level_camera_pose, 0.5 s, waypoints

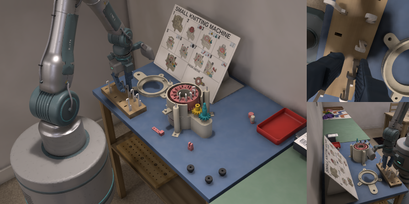R -194 1081 1438, 0 100 0, 81 0 59, 23. Base. Camera 1160, -5 63 77, 100 8 0
R451770610500600500581500559023 B500500500

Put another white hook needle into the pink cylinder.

R451770610500600500581499559000
